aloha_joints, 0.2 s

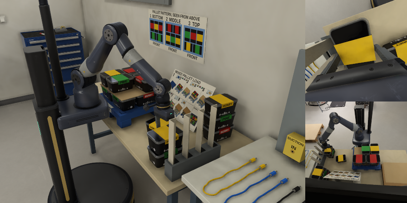R joints 60 49 77 -4 48 -61, 314 -471 176, 1 -12 -99, -6 99 -12, 110. Torso joints 524. Base. Camera -231 -1360 841, 43 79 -44, 88 -48 -2
[1.055, 0.860, 1.340, -0.070, 0.834, -1.067, 1.00, 0.524, 0.000, 0.000, 0.000]

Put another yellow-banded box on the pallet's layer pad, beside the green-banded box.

[1.063, 0.885, 1.306, -0.051, 0.865, -1.088, 1.00, 0.524, 0.000, 0.000, 0.000]
